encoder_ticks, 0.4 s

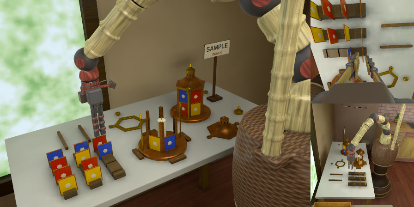R joints -42 38 26 70 0 46 -46, 542 463 886, 0 -1 -100, 100 -2 0, 21. Torso joints 257. Base. Camera -402 743 1444, 78 -45 -43, -52 -86 -5
1567,2481,2342,2842,2043,2576,1522,21,257,0,0,2048

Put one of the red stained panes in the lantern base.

1568,2506,2355,2833,2044,2541,1521,21,257,0,0,2048
